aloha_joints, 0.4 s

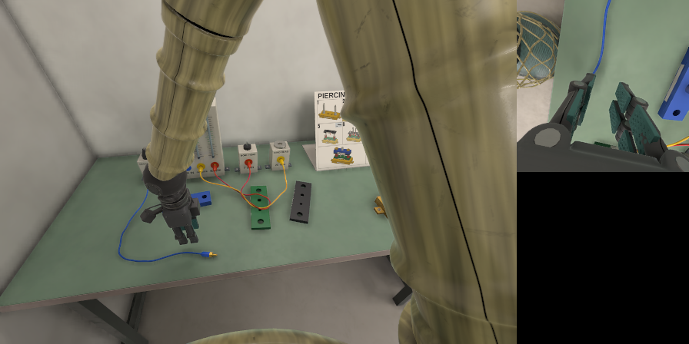R joints 149 -13 39 120 -29 -26 154, 524 137 89, 8 0 -100, 100 2 8, 33. Torso joints 666. Base. Camera 134 -12 622, 76 -10 -64, -14 -99 0
[2.594, -0.235, 0.673, 2.096, -0.506, -0.462, 2.684, 0.30, 0.666, 0.000, 0.000, 0.000]

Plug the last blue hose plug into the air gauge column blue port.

[2.579, -0.237, 0.673, 2.159, -0.582, -0.427, 2.865, 0.30, 0.665, 0.000, 0.000, 0.000]
